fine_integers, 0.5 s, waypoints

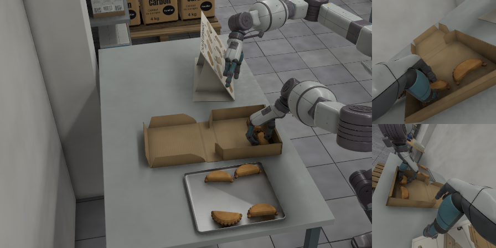R 712 -363 144, 13 19 -97, 53 82 22, 67, tips 21 -1 153, 22 118 154, 9 54 93. L 666 -79 26, 0 0 -100, -100 6 0, 19, tips 21 -37 154, 30 -76 155, 5 -77 155. Base. Camera 1153 1310 1195, -11 -79 -60, -98 17 -5
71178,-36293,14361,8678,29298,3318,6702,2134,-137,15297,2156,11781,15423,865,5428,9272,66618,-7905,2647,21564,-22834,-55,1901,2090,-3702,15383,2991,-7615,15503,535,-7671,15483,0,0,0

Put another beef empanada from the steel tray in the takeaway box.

71205,-36303,14335,8680,29302,3324,6708,2212,-195,15292,2162,11762,15427,866,5427,9310,67156,-7949,2293,21566,-22838,-38,2513,2111,-3619,15294,2999,-8051,15397,651,-8100,15387,3,-5,-1
